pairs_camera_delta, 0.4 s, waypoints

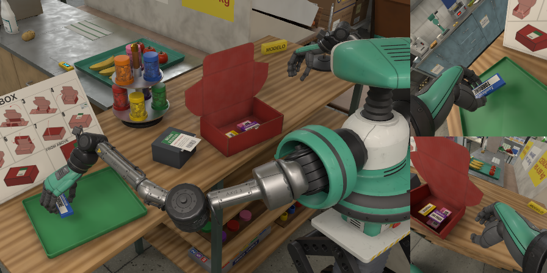R 340 -227 1591, -24 91 34, -70 -41 59, 33, tips 15 23 124, 21 71 126, 4 71 125, -12 71 122, -27 73 109. L -410 186 1229, -7 79 61, 88 -24 41, 32, tips 15 -24 124, 21 -71 125, 4 -71 125, -13 -69 122, -27 -69 110. Base. Camera 1820, -1 -82 -58

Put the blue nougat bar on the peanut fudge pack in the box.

R: position x=+0 y=+0 z=+0 grip=+1 thumb thumb_x=+0 thumb_y=+0 thumb_z=+0 index index_x=+0 index_y=+1 index_z=+0 middle middle_x=+0 middle_y=+0 middle_z=+0 ring ring_x=+0 ring_y=+0 ring_z=+0 little little_x=+0 little_y=+0 little_z=+0 | L: position x=+45 y=-26 z=+24 rotation rx=+0.3 ry=+12.4 rz=+8.2 grip=-15 thumb thumb_x=-1 thumb_y=-9 thumb_z=-2 index index_x=+0 index_y=+6 index_z=-1 middle middle_x=+0 middle_y=+1 middle_z=-1 ring ring_x=+0 ring_y=+2 ring_z=-1 little little_x=+0 little_y=-1 little_z=+0 | base forward=+0 left=+0 turn_left=+0.0
